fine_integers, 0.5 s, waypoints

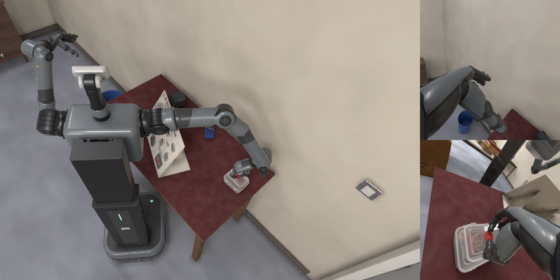R -8 -641 91, 1 1 -100, 7 100 1, 7, tips 17 29 108, 25 61 109, 6 44 67, -13 41 59. L 571 199 507, 25 -75 -62, -97 -19 -16, 96, tips 17 13 122, 29 -106 123, 6 -107 125, -18 -107 121. Base. Camera -715 -270 1476, 56 -14 -81, -10 -99 10
-802,-64110,9087,1078,31322,165,748,1706,2851,10750,2524,6118,10892,560,4381,6694,-1337,4143,5946,57137,19944,50705,18580,-16550,10488,9600,1685,1265,12195,2906,-10600,12348,560,-10692,12459,-1799,-10702,12099,0,0,0

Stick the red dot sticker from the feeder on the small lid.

-842,-64057,8737,1075,31326,165,505,1756,3005,10641,2523,5815,10805,560,4382,6685,-1323,4155,6008,57165,19947,50695,18581,-16550,10487,9600,1683,1261,12197,2905,-10594,12350,560,-10686,12460,-1800,-10705,12098,4,-1,4
